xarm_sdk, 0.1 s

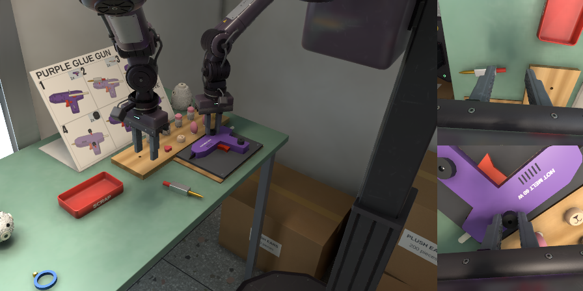R 442 -73 53, 0 0 -100, 57 82 0, 21. L 427 244 144, 0 0 -100, 100 0 0, 42. Base. Camera -154 832 705, 44 -71 -55, -82 -56 6
right.set_servo_cartesian([442.1, -73.4, 53.4, 180.0, -0.1, 145.1])
right.set_gripper_position(165)
left.set_servo_cartesian([426.6, 244.1, 143.6, -179.8, 0.2, 90.0])
left.set_gripper_position(327)
base.move(0.0, 0.0, 0.0)

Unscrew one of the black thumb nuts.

right.set_servo_cartesian([442.0, -73.1, 52.7, 180.1, -0.1, 144.8])
right.set_gripper_position(265)
left.set_servo_cartesian([426.7, 244.1, 143.8, -179.8, 0.2, 90.0])
base.move(0.1, -0.1, 0.0)
